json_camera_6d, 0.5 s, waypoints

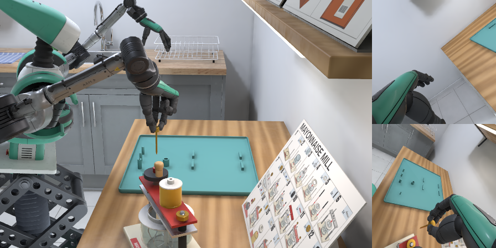R -75 4 1049, 0 93 36, 43 -32 84, 6, tips 15 36 124, 23 55 125, 6 59 125, -10 43 56, -22 42 51. L -139 -333 1898, -1 94 35, -100 -2 5, 96, tips 15 12 123, 21 -106 124, 4 -106 125, -13 -107 122, -28 -104 102. Base. Camera 640, 0 -94 -35
{"right": {"position": [-0.075, 0.004, 1.049], "rotation": [-0.905, -0.153, 0.398, 0.426, -0.323, 0.845], "gripper": 0.006, "thumb": [0.015, 0.036, 0.124], "index": [0.023, 0.055, 0.125], "middle": [0.006, 0.059, 0.125], "ring": [-0.010, 0.043, 0.056], "little": [-0.022, 0.042, 0.051]}, "left": {"position": [-0.139, -0.333, 1.898], "rotation": [-0.051, 0.351, -0.935, -0.999, -0.024, 0.046], "gripper": 0.096, "thumb": [0.015, 0.012, 0.123], "index": [0.021, -0.106, 0.124], "middle": [0.004, -0.106, 0.125], "ring": [-0.013, -0.107, 0.122], "little": [-0.028, -0.104, 0.102]}, "base": [0.000, 0.000, 0.000]}

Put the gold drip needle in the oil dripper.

{"right": {"position": [-0.033, 0.033, 0.888], "rotation": [-0.668, -0.266, 0.695, 0.744, -0.232, 0.626], "gripper": 0.000, "thumb": [0.014, 0.045, 0.121], "index": [0.023, 0.051, 0.124], "middle": [0.006, 0.051, 0.122], "ring": [-0.010, 0.044, 0.055], "little": [-0.021, 0.042, 0.051]}, "left": {"position": [-0.139, -0.333, 1.898], "rotation": [-0.051, 0.351, -0.935, -0.999, -0.025, 0.045], "gripper": 0.096, "thumb": [0.015, 0.012, 0.123], "index": [0.021, -0.106, 0.124], "middle": [0.004, -0.106, 0.125], "ring": [-0.013, -0.107, 0.122], "little": [-0.028, -0.104, 0.102]}, "base": [0.000, 0.000, 0.000]}
